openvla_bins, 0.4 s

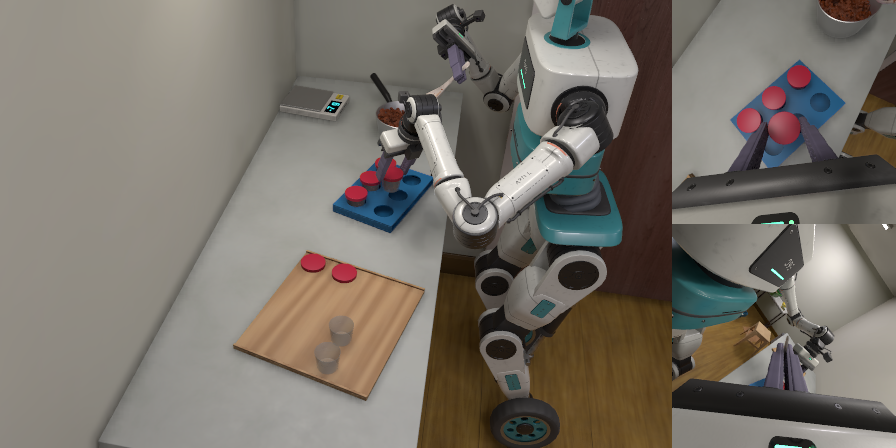R 316 -376 1739, -1 77 -64, -71 -46 -54, 3. L 142 -131 1719, -19 47 86, 91 -25 33, 58. Base. Camera 1091, 1 -78 -63

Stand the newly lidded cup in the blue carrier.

128 128 128 128 128 128 0 166 93 172 128 166 158 111 128 128 128
